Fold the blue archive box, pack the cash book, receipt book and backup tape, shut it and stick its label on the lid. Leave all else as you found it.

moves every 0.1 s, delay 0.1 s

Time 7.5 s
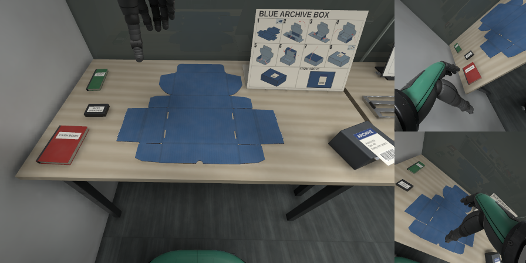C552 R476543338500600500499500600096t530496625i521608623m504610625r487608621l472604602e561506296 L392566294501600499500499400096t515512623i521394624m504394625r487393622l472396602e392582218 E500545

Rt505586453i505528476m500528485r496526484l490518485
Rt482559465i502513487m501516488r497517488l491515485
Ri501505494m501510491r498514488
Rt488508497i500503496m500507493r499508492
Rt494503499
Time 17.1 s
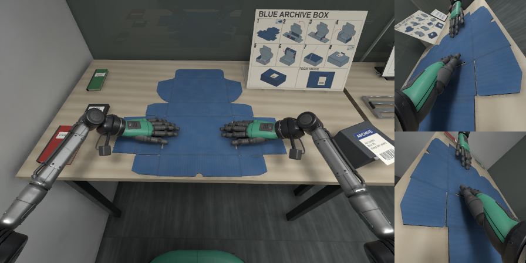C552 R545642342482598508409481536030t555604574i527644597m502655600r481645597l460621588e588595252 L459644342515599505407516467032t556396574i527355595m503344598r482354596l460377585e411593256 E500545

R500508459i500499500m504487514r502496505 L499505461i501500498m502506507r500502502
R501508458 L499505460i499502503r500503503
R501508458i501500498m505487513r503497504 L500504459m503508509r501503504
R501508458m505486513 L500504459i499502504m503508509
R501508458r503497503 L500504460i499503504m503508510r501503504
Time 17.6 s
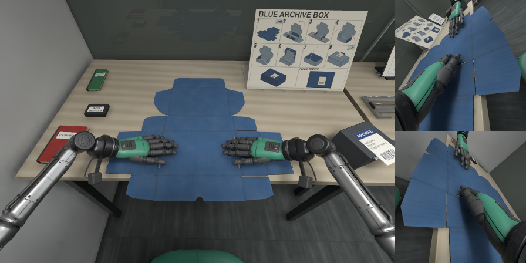C552 R545641324482598509409480537030t555604574i527643598m503654601r482644599l460621588e594596234 L459644323516599506407517467032t556396574i528355594m503344598r482354596l460377585e404593239 E500545

R501504461i501500497m505487512r502498502 L500501463i499503504m504508510r501504504
R501488473i500501496m505486513r502499501e509493483 L499484476i499501502m504507508
R502474483497496495500i500502496r502498502 L496471494i499502502m504509509
R507472477497489494500i499500501m503489510r499500500 L486474522499500501500i499500500m501505505r500500501
R512479461498482493500i499498504m499502499r498502498 L476488543500500498500i500499500m498497497r500498498
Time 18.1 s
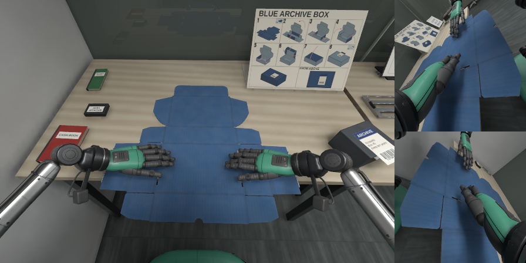C552 R545635310485599507407483534024t555604574i527645594m508642613r484642600l460621587e599592221 L458637312515599505407515467026t556396574i526358598m507352607r483357600l460377585e397589228 E500545

R516488447498477493500i500498503m497508493r498502497 L469499555501499496500m498495495
R516494444498476494500m497510491r499501498 L467503558501499495500
R512504452498482496500m498508492 L466504559502499495500m499498498
R506512465498490498500m499505495e503489481 L466504559502499496500i500499499
R502511481498496499500 L467505556502499496500
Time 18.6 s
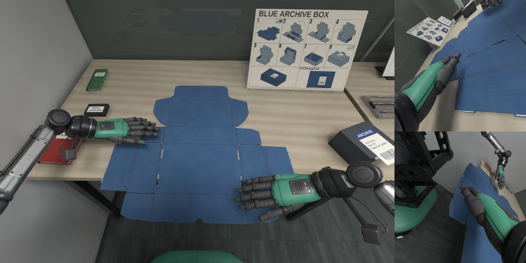C552 R552632286493600502400493502028t555604574i527643597m505652604r482645597l460621587e609581212 L442637340522597507409523466030t556396574i526356597m505347602r483356598l460377585e402589247 E500545

L469505553502499496500
L474509542502499497500i500499499
L479513531
L484514520501499500500
L491509510500499500500
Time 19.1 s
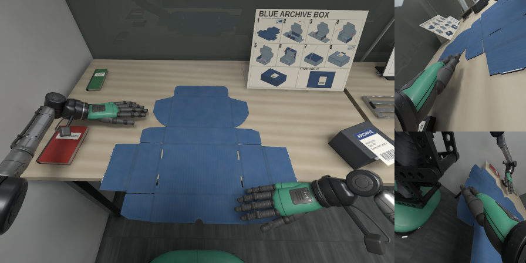C552 R553634283494600500400494500029t555604574i527643597m505653602r482645597l460621587e609580209 L430641361528596509411529466030t556396574i527355595m504347602r483356598l460377585e412580274 E500545

hold
hold
L499500500
hold
hold
R500507498
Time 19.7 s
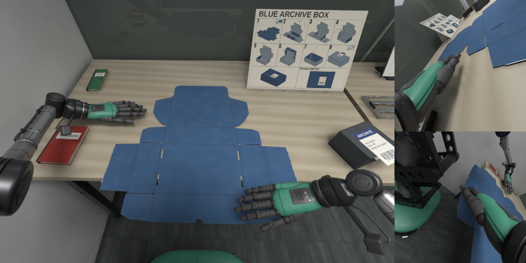C552 R553634283494600500400494500029t555604574i527643597m505653602r482645597l460621587e609580209 L428642363528596509411529466030t556396574i527355595m504347602r483356598l460377585e414575280 E500545

R499516496
R499521497
R499520500m500501499
R500515502m500499501
Rm500499501
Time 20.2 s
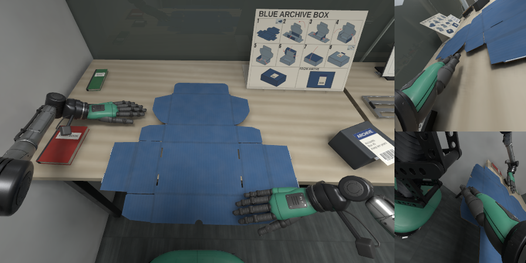C552 R552641282493600500400493500030t555604574i527643597m504655601r482645597l460621587e608581209 L428642363528596509411529466030t556396574i527355595m504347602r483356598l460377585e414575280 E500545

Rr500499501
Rr500499502
Rl500500499
L505500500
R500500500500500499500r499499501l500500499 L519502502501501499500
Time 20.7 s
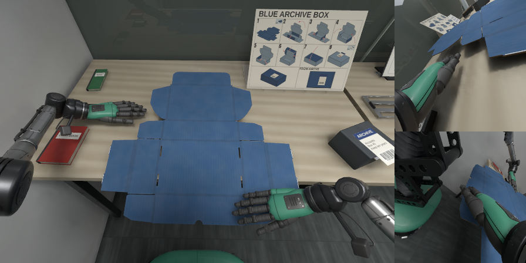C552 R552643282493600500400493500029t555604574i527643597m504654602r483646597l460621588e607582209 L428643363528596509411529466030t556396574i527355595m504347602r483356598l460377585e414575280 E500545

Rr499498502l500503496 L533504503501501498500
L540505504501501498500
R500501500r499499501 L542504505501501497500
L542504506501501497500
Rl499502497 L543504507501501496500
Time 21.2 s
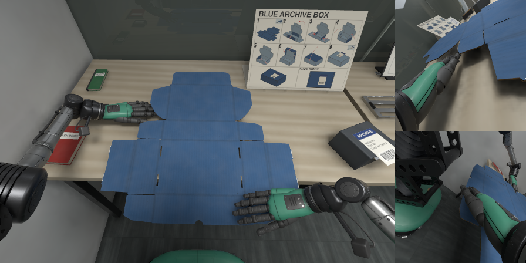C552 R552643282493600501400493500029t555604574i527643597m504654602r482645597l461621588e607582209 L443644365530595510411532467030t556396574i527355595m504347602r483356598l460377585e419580279 E500545

Rr499498502 L543505507501501496500
R500497500 L538504506502501497500
R500487500 L523502504
R497477503500502500500
R489472510500506501500r500501500 L500500500
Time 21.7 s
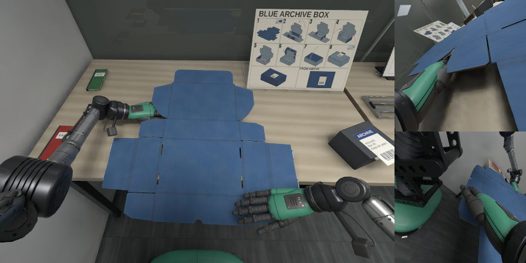C552 R552641282494600501400494500029t555604574i527643597m504654602r482644598l461621588e608581209 L462646368535593511412537470030t556396574i527355595m504347602r483356598l460377585e428581281 E500545

R479474521500510503500r501501499
R470480534501514505500
R465489543501517506500e478528525
R467500547501516506500e473529527
R473508544501513505500
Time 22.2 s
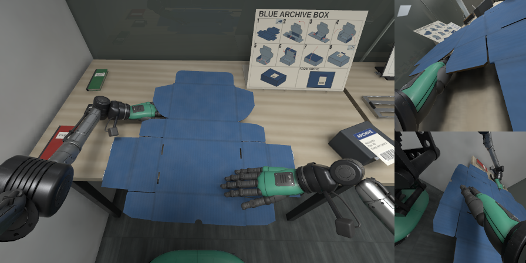C552 R541630295488599503402488518029t555604574i527643597m504654602r482644598l461621588e604587216 L463646368535593512412537470030t556396574i527355595m504347602r483356598l460377585e429581281 E500545

R482515532502509504500
R490521518501505502500
R496525508501502501500 Lm500500499
R499525504
R501527501 L500499500i500501500
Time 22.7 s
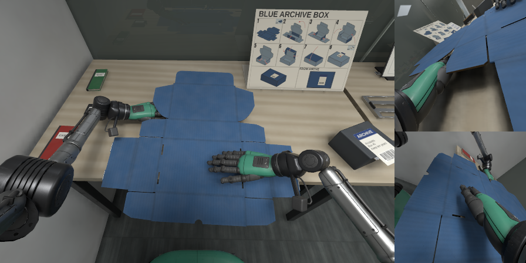C552 R533638309483598505407482532029t555604574i527643597m504654602r483645597l461621588e594596224 L463647368535593512412537470030t556396574i527355595m504347602r483356598l460377585e429581282 E500545

R501526500 Li500501501
R501521499r499497504 Li501500499m500500501
Ri500499502m499494507l499502497 Li500501501
Li500501501
Ri500496505m499491511r499495506
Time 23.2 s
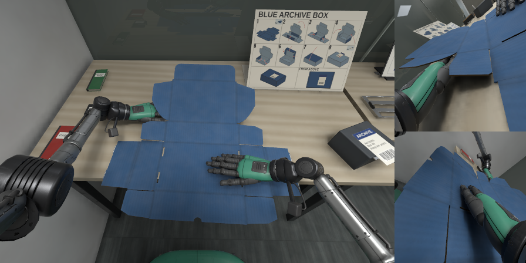C552 R532644311478597509408476531034t555604574i527648591m505659594r483649592l460622586e593597223 L462647368535593512412537470030t556396574i527356596m504347602r483356598l460377585e429581282 E500545

Ri499494508m499490512r499494507l499501497
Ri499493508m499489513r499493508l499501497 L504492498496501496500t499500500
Ri499494508m499489513r499493509l500501497 L511484495490501491500
Rm499488514r499492509l500501496 L517478492487502488500
Ri500493508m499488514r499491510 L519478491486502487500i500499499
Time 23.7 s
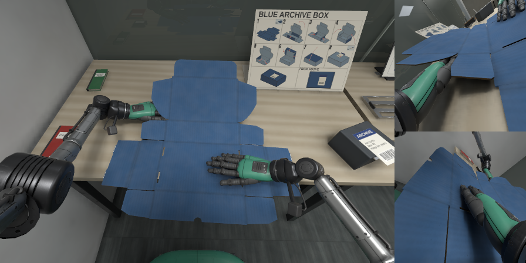C552 R532644311477597510408475531033t555604574i527647593m505658596r483648593l460622586e593597223 L465644367541591506414540468029t554396575i527357598m504347602r483356598l460377585e429580283 E500545

Rm499487514r499492509l500501497 L516476490485502488500t501499498
Rm499488513r499491510l500499502 L513475488484503489500t501499498
Ri500492508m499488513r499491510l500499502 L509472484483505492500t502499498
Ri500491509m499488513r499491510l500499503 L505469481481507494500t504500499
Ri500491509m499487514l500500501 L501469477481508497500t505501499
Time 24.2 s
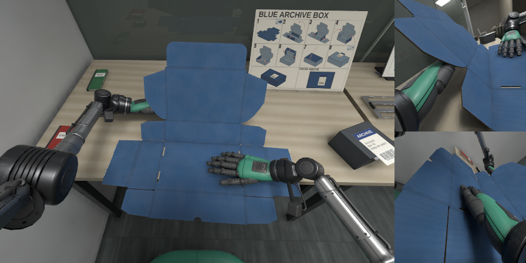C552 R532644311477597510408475531032t555604574i527645594m504656598r482646596l460623585e593597223 L473631360557580481421547460028t552395574i527356597m504347602r483356598l460377585e431578285 E500545

Ri500492509m499487514r499491509 L498470474482508498500
Ri500492509m499486514r499492508l500501498 L496474470484508499500t505502499e485512485
R503513497495500492500i500491509m499485515r499492508l500502497 L495476467485508500500t505502500
Ri500491510m499485516r499491509l500502497 L495480464488508501500
Rm499485516 L495484463491508501500
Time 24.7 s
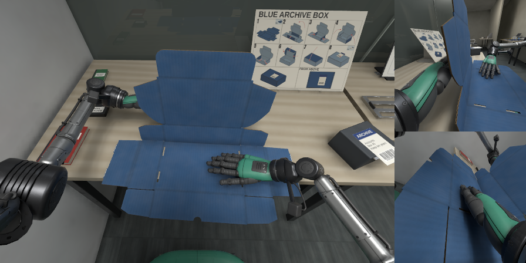C552 R532644311476597510408474531031t555604574i527644596m504655599r482645597l461622587e593597223 L472616345555568452417538458029t555395573i527356597m504347602r483356598l460377585e425582280 E500545

Rm499484516l499502498 L495490461496507501500t504502500
Ri500491509 L496496459501507502500
Ri500492508r500491508l499502497 L497504459506506503500t503502501
R503514497i500492508m499484515l500502498 L498511460510505504500
Ri500492508l500500499 L499521467513503504500
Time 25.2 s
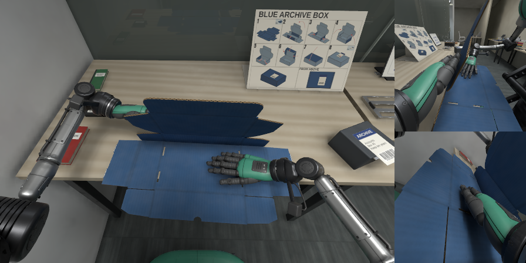C552 R532643311476597510409474531030t555604574i527643597m504655601r482644598l460623585e593597223 L469611325546568443412533467030t558397574i527356597m504347602r483356598l460377585e417591265 E500545

Rm500484515l500499501 L499529474515502503500t502501501
Rr500493508l500499501 L500533485515502503500
Rm500484515 L501532492513502503500t499500501
Rm500483515 L501523498509501503500t498499501
hold
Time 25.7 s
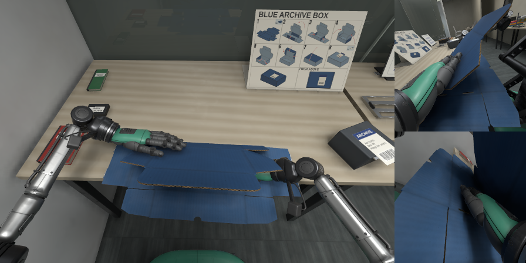C552 R532643311476597510409474531030t555604574i526643597m504654601r482644598l460623585e593597223 L469625313540582460408534478031t560398574i527356597m504347602r483356598l460377585e413596250 E500545

Lt495499501
Rr500493507 L500502501500500500500t494499502
Rm500483516 Lt495499502
hold
Ri501493507 Lt496499502
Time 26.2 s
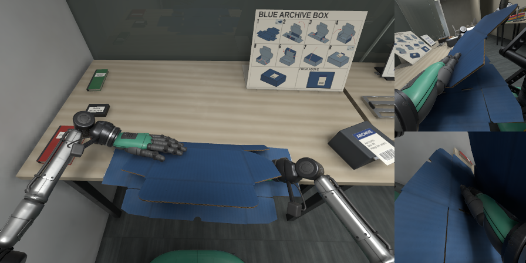C552 R532643311476596511409474531029t555604574i527643597m504654601r482644598l460623585e592597223 L469628313539584463408534480030t557396573i527356596m504347602r483356598l460377585e413596249 E500545

Rm500482516 Lt498501502
Rm500482517r500494506 Lt499501502
hold
Lt499501502
Rm499481517
hold
Ri500493507r500494506 Lt500501502
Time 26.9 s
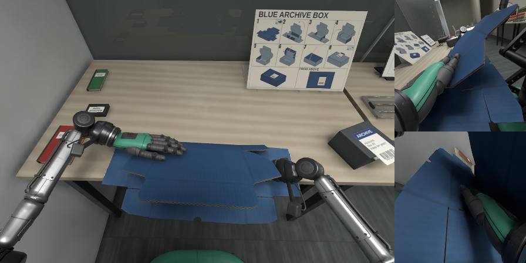C552 R532643311476596511409474531030t555604574i527643597m504654601r482644598l460623585e592597223 L469628313539584463408534480030t555396575i527356596m504347602r483356598l460377585e413596249 E500545

Rm499480517
hold
Rm499480518 Lt499500501
Rr500495505 L500501502
L500487506494499499500t500500501
L500469512486499497500
L501460524482498496500
Rm499479519 L502465535482497495500
